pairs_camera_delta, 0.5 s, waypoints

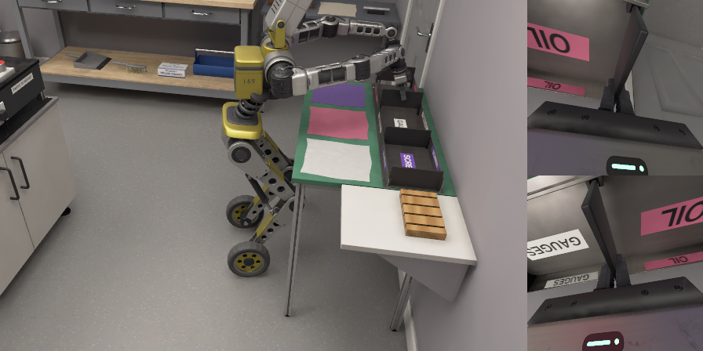R 617 -347 2108, 31 80 51, 14 -57 81, 6. L 654 -508 2338, 30 80 52, 13 -57 81, 6. Base. Camera 1002, 4 -81 -58

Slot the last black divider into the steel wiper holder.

R: position x=-3 y=+15 z=+10 rotation rx=+0.3 ry=-0.2 rz=+0.3 grip=-5 | L: position x=-1 y=+15 z=+10 rotation rx=-0.1 ry=-0.4 rz=-0.3 grip=-6 | base forward=-1 left=+0 turn_left=+0.0
